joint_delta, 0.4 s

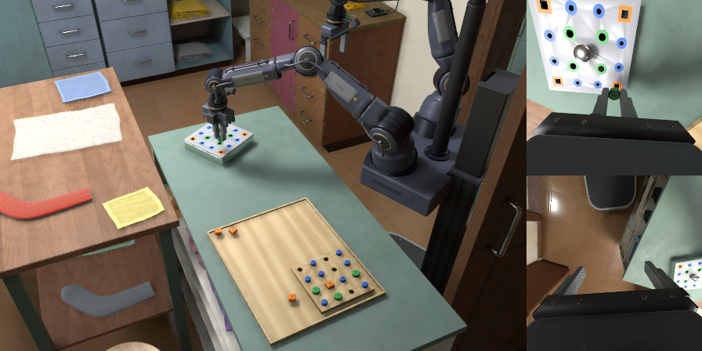R joints -33 32 5 75 -19 86 41, 446 -1 309, 0 0 -100, 0 100 0, 110. L joints 1 61 -60 49 34 76 57, 593 453 106, 0 0 -100, -99 -10 0, 20. Torso joints 562. Base. Camera -536 1451 1157, 52 -57 -64, -74 -67 -1

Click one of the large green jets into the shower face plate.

R500499500501500500500500 L517563521420512503555480 B500500500
